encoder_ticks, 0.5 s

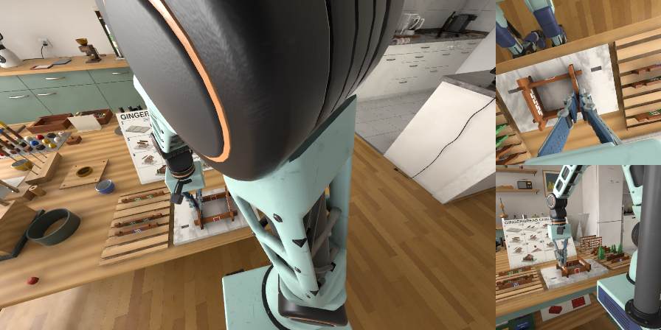R joints -70 13 -37 123 11 47 22, 332 226 872, 0 0 -100, -6 100 0, 7. Torso joints 249. Base. Camera -1 118 1387, 68 -15 -72, -21 -98 0
1250,2201,1628,3450,2179,2578,2303,7,249,0,0,2048

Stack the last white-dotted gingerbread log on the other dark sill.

1253,2210,1631,3456,2185,2563,2301,0,249,0,0,2048
